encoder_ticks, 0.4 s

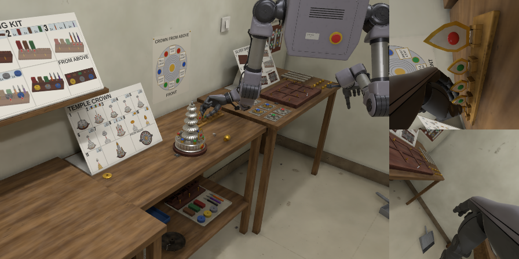R joints -34 8 138 149 63 -155, 308 -283 188, 12 -38 -92, 92 -30 25, 96, tips 15 -12 123, 26 105 124, 5 106 125, -16 106 122, -40 102 103. L joints -5 4 65 -59 -89 55, 245 459 51, -71 47 -53, -54 -84 -3, 19, tips 15 -30 125, 22 -64 126, 5 -63 125, -11 -40 66, -27 -38 59. Torso joints 660. Base. Camera -1585 289 888, 89 11 -45, 15 -99 5
1657,2138,3614,3742,2765,285,96,15,-12,123,26,105,124,5,106,125,-16,106,122,-40,102,103,1992,2088,2783,1378,1037,2669,19,15,-30,125,22,-64,126,5,-63,125,-11,-40,66,-27,-38,59,660,0,0,2048

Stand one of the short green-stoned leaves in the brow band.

1657,2138,3614,3742,2766,285,96,15,-12,123,26,105,124,5,106,125,-16,106,122,-40,102,103,1994,2088,2777,1378,1040,2673,13,15,-35,125,22,-59,126,5,-59,125,-12,-40,65,-27,-38,58,660,0,0,2048
